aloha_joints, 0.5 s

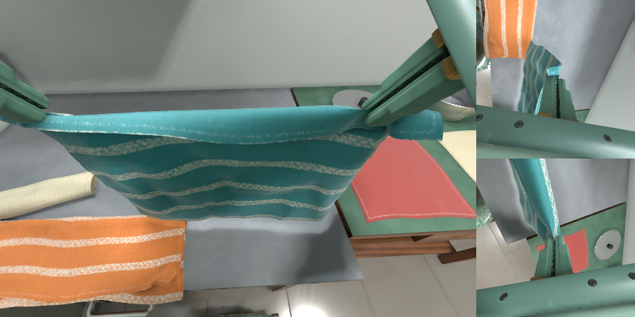R joints 154 41 -78 132 -100 121 -37, 365 -144 1069, 37 -1 -93, 93 0 37, 2. L joints 163 45 -86 130 165 -118 37, 365 160 1088, 38 1 -92, 92 -1 38, 2. Torso joints 155. Base. Head -3 52. Camera 231 -4 1177, 61 -3 -79, -5 -100 0
[2.851, 0.787, -1.505, 2.277, 2.874, -2.051, 0.638, 0.02, 2.683, 0.724, -1.370, 2.310, -1.741, 2.106, -0.640, 0.02, 0.155, 0.000, 0.000, 0.000, -0.053, 0.908]

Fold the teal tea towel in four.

[2.852, 0.787, -1.505, 2.277, 2.874, -2.052, 0.638, 0.03, 2.684, 0.724, -1.370, 2.310, -1.741, 2.107, -0.639, 0.03, 0.155, 0.000, 0.000, 0.000, -0.052, 0.907]
